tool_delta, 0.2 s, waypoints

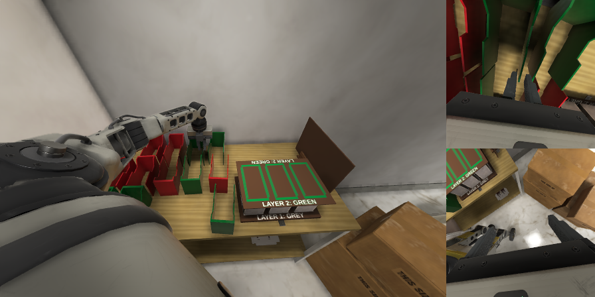R 425 232 -128, 11 92 37, 96 0 -29, 110. L -107 513 558, 0 100 0, 100 0 5, 17. Base. Head 38 43. Camera 637, 0 68 73, 100 0 0

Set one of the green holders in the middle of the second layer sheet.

R500500500 L500500526500500500500 B500500500
